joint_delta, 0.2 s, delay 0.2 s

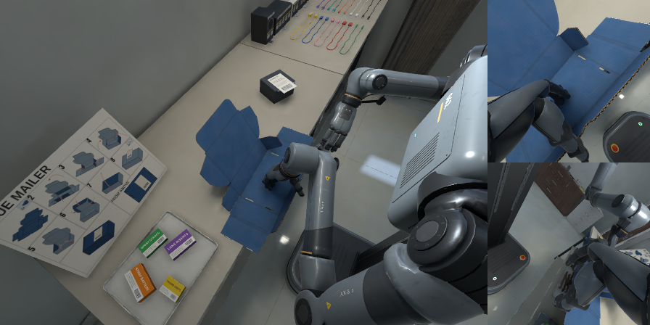R joints -31 48 -2 144 76 -75 -70, 293 -203 874, 15 7 -99, -10 99 6, 62, tips 17 7 124, 27 86 125, 6 86 125, -16 86 121. L joints 13 30 -57 125 15 -96 58, 364 37 837, -36 6 -93, -92 15 37, 96, tips 17 14 122, 29 -101 124, 6 -97 125, -17 -92 121. Torso joints 695. Base. Camera 269 418 1565, 31 -45 -84, -85 -52 -4

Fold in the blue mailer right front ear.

R532413421435369499460499t500500500i500500500r500500500 L503494500477523498491486t500494502i500503501m500501500r500500500 B500500500
